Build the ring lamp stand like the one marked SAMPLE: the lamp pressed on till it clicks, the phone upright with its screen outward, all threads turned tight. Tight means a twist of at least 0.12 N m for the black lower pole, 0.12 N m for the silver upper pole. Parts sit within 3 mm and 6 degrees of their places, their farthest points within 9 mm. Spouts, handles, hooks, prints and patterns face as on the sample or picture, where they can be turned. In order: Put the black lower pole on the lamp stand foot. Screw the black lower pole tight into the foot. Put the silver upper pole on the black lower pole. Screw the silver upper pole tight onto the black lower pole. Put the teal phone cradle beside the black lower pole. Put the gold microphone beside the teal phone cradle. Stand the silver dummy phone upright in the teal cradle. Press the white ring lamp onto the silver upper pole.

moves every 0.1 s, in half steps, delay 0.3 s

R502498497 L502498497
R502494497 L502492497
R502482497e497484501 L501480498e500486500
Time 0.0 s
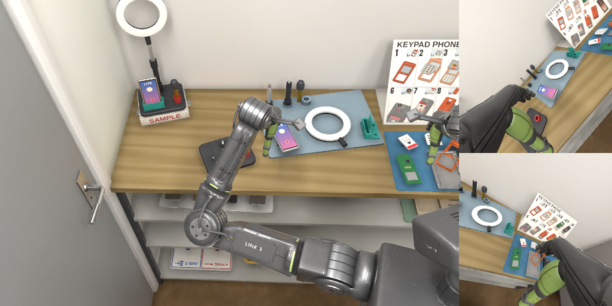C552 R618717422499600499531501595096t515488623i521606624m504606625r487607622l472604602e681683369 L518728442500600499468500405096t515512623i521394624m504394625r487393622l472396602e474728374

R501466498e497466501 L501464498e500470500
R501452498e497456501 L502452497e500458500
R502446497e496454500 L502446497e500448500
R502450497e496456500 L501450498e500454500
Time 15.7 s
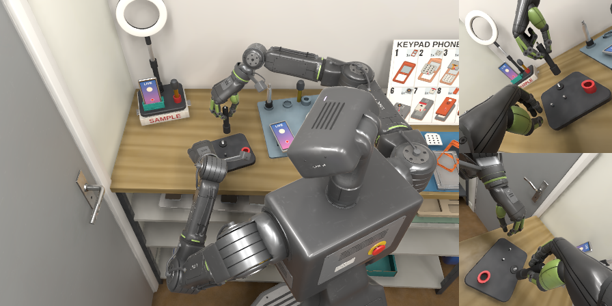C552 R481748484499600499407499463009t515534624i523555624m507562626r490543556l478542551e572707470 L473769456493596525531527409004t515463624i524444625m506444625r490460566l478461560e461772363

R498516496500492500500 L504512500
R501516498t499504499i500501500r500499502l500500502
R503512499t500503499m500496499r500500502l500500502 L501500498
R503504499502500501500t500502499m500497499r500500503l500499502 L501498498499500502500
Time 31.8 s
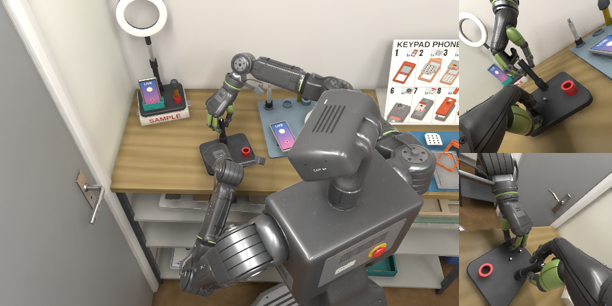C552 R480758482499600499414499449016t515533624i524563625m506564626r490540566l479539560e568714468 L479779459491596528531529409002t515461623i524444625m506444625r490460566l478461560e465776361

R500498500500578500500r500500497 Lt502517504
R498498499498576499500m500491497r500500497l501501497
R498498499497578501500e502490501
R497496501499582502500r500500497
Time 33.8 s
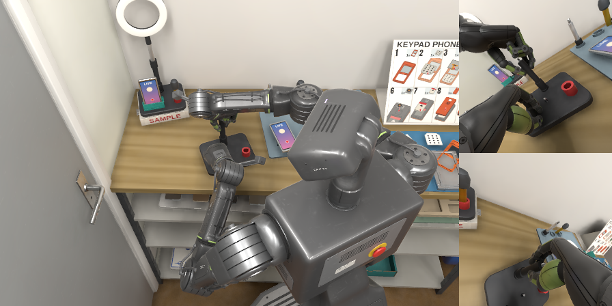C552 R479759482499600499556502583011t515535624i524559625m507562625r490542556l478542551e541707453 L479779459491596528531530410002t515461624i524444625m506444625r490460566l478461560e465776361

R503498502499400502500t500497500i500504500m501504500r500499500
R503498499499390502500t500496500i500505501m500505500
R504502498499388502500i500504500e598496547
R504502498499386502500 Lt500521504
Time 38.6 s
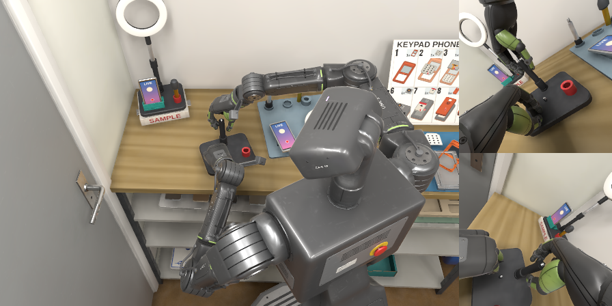C552 R480759482499600498404500529026t515527624i524567625m507567625r490540565l478540558e580705472 L479779459491596528531529409001t515459623i524444625m506444625r490460566l478461560e465774360

R500502504500418500500e450540485 Lt501516504
R501502503500416500500t500504500i500495500m500496500l500499501
R501502503500426500500m500495500 Lt501516504
R498498503502438501500t500504500i500495500 Lt501517504
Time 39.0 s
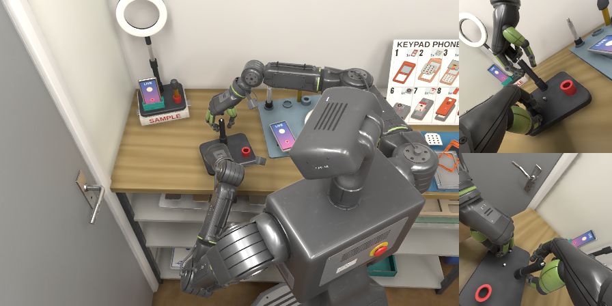C552 R480758482499600498404499472026t515527624i524567625m507567625r490540566l479540559e574713470 L479779459491596528531530409000t515459623i524444625m506444625r490460566l478461560e465775360

R501500503502462501500t500504500i500494500m499500500 Lt501517504
Ri500495500 Lt501518504
Rt500503500i500494500m500502500
Rt500504500i500499500 Lt501519504
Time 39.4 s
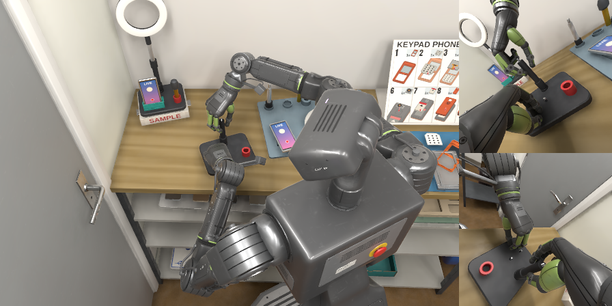C552 R480759482499600498426497433016t515531624i524561626m507563625r490540566l479539560e560714465 L479779459491596528531530409001t515459624i524444625m506444625r490460566l478461560e465776361

Rt500504500
Rt500501500i499496499m500499500
R499502502501510498500t500505498i499493498m500496499r500500498l500501499 Lt501520503
R499502502501532498500t500507497i499492497m500495498r500500497l501500497
R501500503500556500500t500509497i499493498m500495498e568502527
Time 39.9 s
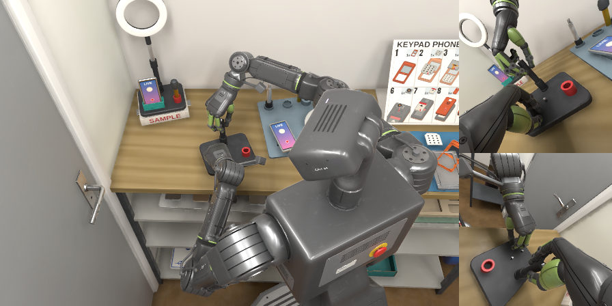C552 R480758482499600498426498433013t515534625i524560626m506565625r490540566l479539560e560713465 L479779459491596528531530410001t515460624i524444625m506444625r490460566l478461560e465775361

R501500503499572502500t501511497i498493498r500500497l501501497 Lt500521504
R502500501499582502500t502512496i498492497m499494498r500500497l501501497e570480524
R499498502499582502500t502514496i498491497m499493498
R499500502499578502500t502516494i498490496m499492497r500500497l500500498
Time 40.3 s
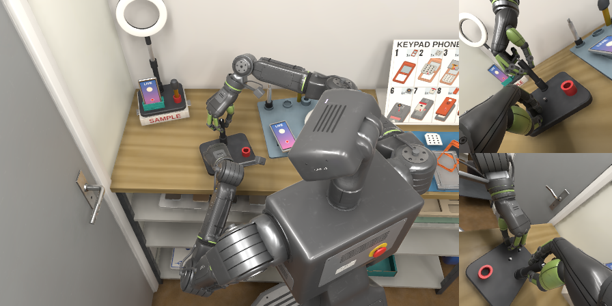C552 R480759482500600499410499457011t515534624i524557626m507563625r490540563l479539557e572714470 L479779459491596528531530410002t515460623i524444625m506444625r490460566l478461560e465775361

R499498502500576500500t503517494i497489496m500491497l500500498 Lt500521504
R499498502498578499500m500492497r500501497l500500498e500482500 Le503504492
R499498502498584499500l500501498
R499498502500590500500r500501498 Lt500522504
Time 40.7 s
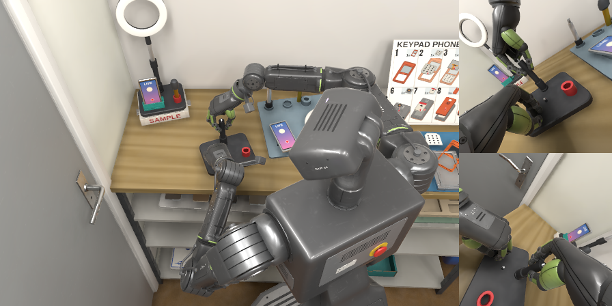C552 R480759482499600498401499514009t515535624i525557626m506563625r490540560l479540554e580707472 L479779459491595528531530410002t515460624i524444625m506444625r490460566l478461560e465775361

R498498503500600500500
R500498504498608499500t502516495r499501499l500501499e426488478
R500498504499612497500t502512496i498491497m500494497r499501499
R500498504499612497500m500494498 Lt500522503
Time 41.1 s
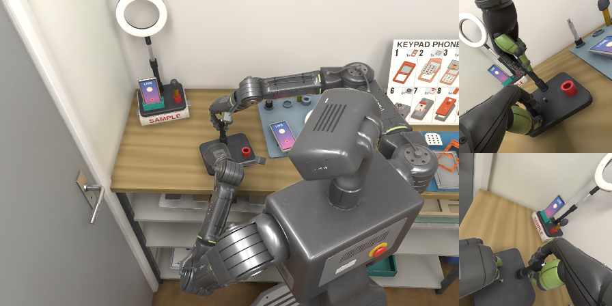C552 R480759482499600498428500569009t515536624i524557626m506563625r490541558l479541552e573706471 L479779459491595528531530410002t515461624i524444625m506444625r490460566l478461560e465775361

R501498506501614498500t502512496r500501499e403506447
R502498504501606498500
R502498504501584498500i498492497m500495498r500501499
R503498502498552499500t501509498i499495499m500497499 Lt499522504
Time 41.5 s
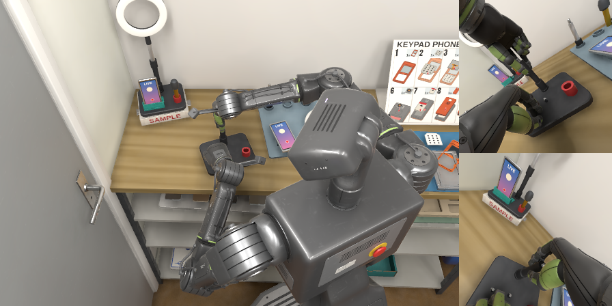C552 R479759482499600498502502600010t515535624i524557626m506563625r490542557l478542551e553706462 L479779459491595528531530410002t515461624i524444625m506444625r490460566l478461560e465775361

R504498500500502500500t500502500i500499500m500499500
R504498500500454500500t500498500i500501500m500501500r500499500e540488533
R504498500500418500500t500496500i500503500m500503500
R503500499499396502500t499494499i499509499m500507499r500499501l500500501
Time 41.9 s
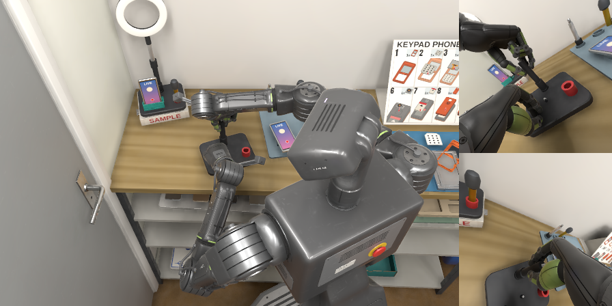C552 R479759482499600498551502586011t515534624i524557626m506563625r490543556l478542551e544707455 L479779459491595528531530410003t515461623i524444625m506444625r490460566l478461560e465775361

R504500498499386502500t499493500i500511499m500506500r500498503l500498504e602490556
R504500498499384502500t499496500i500508499m500501500r500499506l500499503
R504500498500384500500i500503500l501498505
R504502498501388503500m500498500r500500503l500500503e581506526 Lt500523503
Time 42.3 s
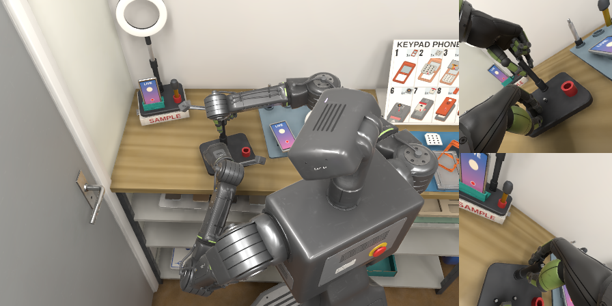C552 R479759482499600498493502600021t515529624i524562626m506567625r490541557l478542551e561705466 L479779459491595528531530410003t515461624i524444625m506444625r490460566l478461560e465775361

R503500499501400503500i500499500r500500502l500500503e560496517
R503498499501412503500i500499500r500500502l500500502
R502498501501418503500r500500502
R502500501501420503500r500500502
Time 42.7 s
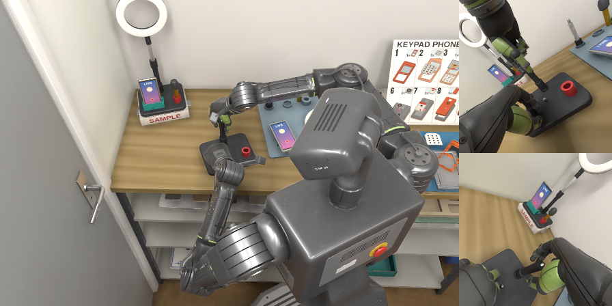C552 R480759482500600498423501564026t515526624i524568625m506567625r490540562l478540557e577705472 L479779459491595528531530410003t515461623i524444625m506444625r490460566l478461560e465775361

R501500503499422502500r500500502l501500501
R501500503499422502500t500505500i500495500m500495500r500500502l501499501 Lt501522505
R499500502502418501500 Lt501521505
R500502500502416501500t500505500i500495500m500495500e430528479 Lt501520504
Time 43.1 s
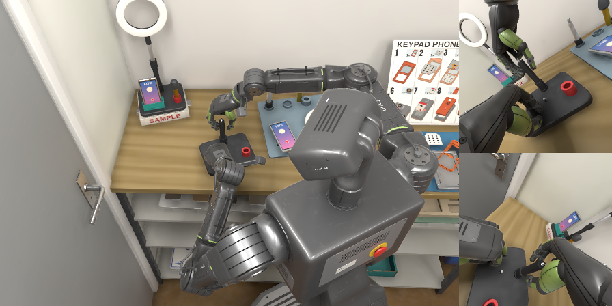C552 R480759482500600498400500509026t515526624i524567625m506567625r490540564l478540558e579710472 L479779459491595528531530410003t515461623i524444625m506444625r490460566l478461560e465775361

R500502500500424500500t500505500i500494500m500501500 Lt501520504
R502502501500440500500t500505500i500494500m500501500
R502500501501482498500t500505500i500494500 Lt501520504
R501500503501530498500t500501500i499498500m500499500
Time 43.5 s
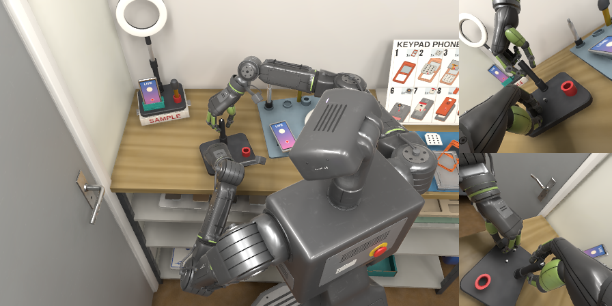C552 R480759482499600498413498451016t515531624i524562626m506563625r490540566l479539559e566715468 L479779459491596528531530410002t515461624i524444625m506444625r490460566l478461560e465775361

R501500503502562501500t501507498i499497499m500496499r500500499
R502500501502578501500t501513495i498495497m500494497r500500497l500500498e578494527
R500500500500584500500i499494497l501500497
R499498502499580502500t501513495i498492497m499493497r500500497 Lt501521504
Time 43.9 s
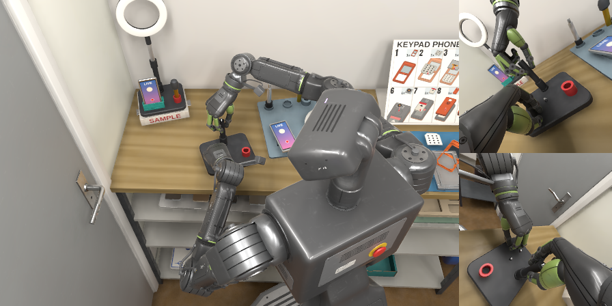C552 R480759482500600498413499450013t515533625i524558626m506564626r490540566l479539559e570716469 L479779459491595528531530410002t515460624i524444625m506444625r490460566l478461560e465775361

R499496502499576502500t502513495i498491497m499492497r500500497l501501497e522462510
R499496502499576502500t502515495i498491497m499491497r500500497 Lt500522504
R499496502498578499500t502516495i498490497r500500497l500500498e493460500
R498496503498580499500r500500497l500500498
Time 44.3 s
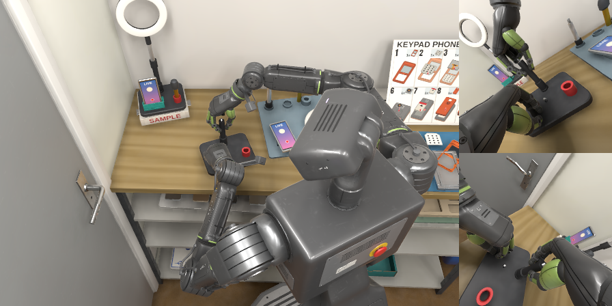C552 R480759482499600499400499507010t515536624i524558625m506563625r490540563l479539557e580710472 L479779459491595528531530410002t515460624i524444625m506444625r490460566l478461560e465775361

R498498503498588499500i498490496l500500498
R498498503500600500500t501510496i499493497m500494498r500501497l500501498 Lt500522503
R498498503500610500500t501511496e419490474 Lt500523503
R500496504500612500500l500501499
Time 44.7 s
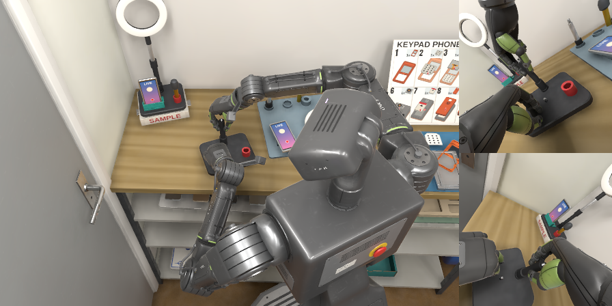C552 R480759482499600498420501560010t515536624i524558626m506563625r490540559l479539554e575705471 L479779459491595528531530410002t515460624i524444625m506444625r490460566l478461560e465775361

R500496504499612497500i498494498r499501499l500501499
R500496504499612497500e398504444
R502496504501600498500t501514496i498494498r499501499l500501499
R502496504501578498500t501516494i498492497m500494497r500502499
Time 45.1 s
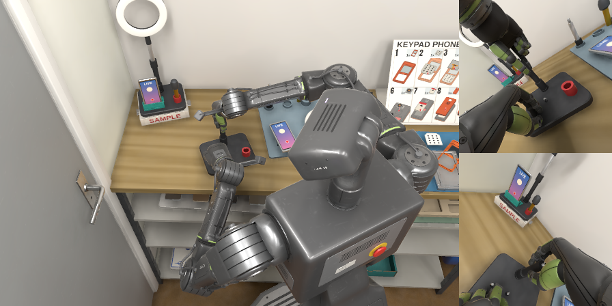C552 R479759482498600498487501599010t515535624i524557625m506562625r490541557l479541552e557705464 L479779459491595528531530410003t515461623i524444625m506444625r490460566l478461560e465775361

R503496502500550500500t502518494i498491497m500492497
R504496500500522500500t501512496i499494498m500495498 Lt499521504
Rt501513496i499493498m500494498
Rt501515495i498492497m500493497 Lt499520504
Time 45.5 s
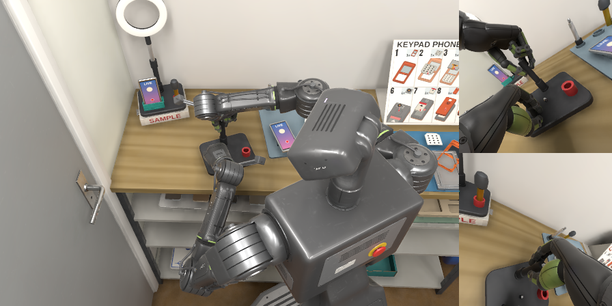C552 R479760482499600499551502586010t515535624i524558625m506563625r490542556l478542551e542706454 L479779459491596528531530410003t516461623i524444625m506444625r490460566l478461560e465775361

Rt501517494i498491497m500492497 Lt500520504
R503496502500486500500t501509497i499496498m500496498 Lt500519504
R503498502500464500500t500499500i501500500m499500500
R503498502500436500500t500498500i500503500m500502500 Lt500518504
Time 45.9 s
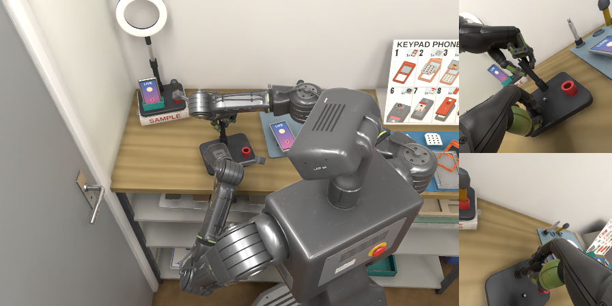C552 R479760482499600499556501583010t515535624i524558625m506563625r490543556l478542551e541706453 L479779459491596528531530410003t515461623i524444625m506444625r490460566l478461560e465775361

R503498502499410502500t500496500i500505500m500505500e580482557 Le505504489
R503500499499394502500t499494500i499509500m500507500r500499502l500499501
R504500498499388502500t499493500m500503500r500497503l501497503
R504502498499386502500r500498506l501498505e595500540 Lt500518504
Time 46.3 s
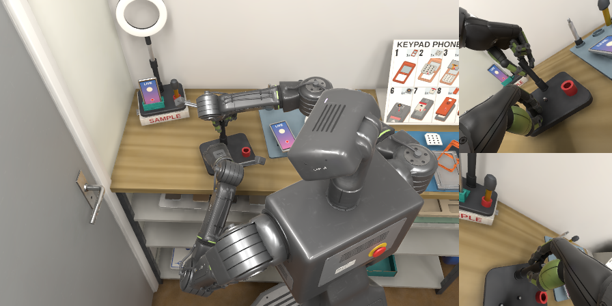C552 R479759483499600499516501599015t516532624i524560625m506565625r490543556l478542551e552704461 L479779459491596528531530410002t515460623i524444625m506444625r490460566l478461560e465775361

R504502498499386502500t500498500r500499504
R503500499499392502500r500500503l500500502e573502523
R502500501501406503500t500501500r500500502l500500503e552500515
R501500503501416503500r500500502
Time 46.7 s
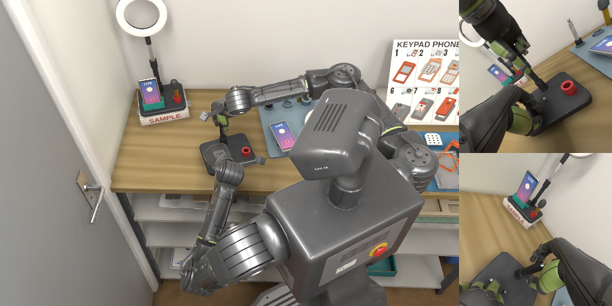C552 R480759482500600498439501579027t515525624i524567625m506568625r490541561l479539555e572704470 L479779459491596528531530410002t515460623i524444625m506444625r490460566l478461560e465775360

R502502501499422502500r500500502l500500503 Lt501517504
R501502503499424502500r500500502
R501500506502424501500t500503500i500497500m501498500r500500503
R501500503502422501500t500505500i500495500m501495500l501500501
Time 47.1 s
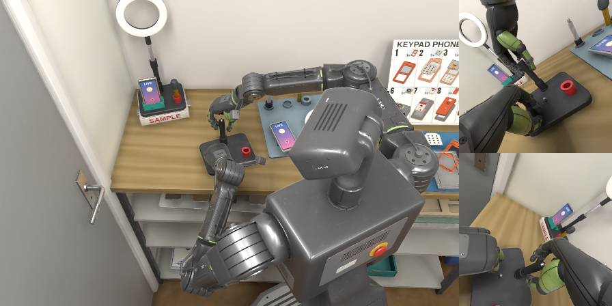C552 R480759482499600498403500526026t515526624i524567625m506568625r490541563l478539558e579706472 L479779459491596528531530410001t515460623i524444625m506444625r490460566l478461560e465775360

R501502503500418500500t500505500i500495500e450542482
R501502503500418500500t500505500i500494500m500495500 Lt502517504
R499502502500426500500t500504500i500494500m499500500
R500500500500448500500t500504500i500499500m500501500
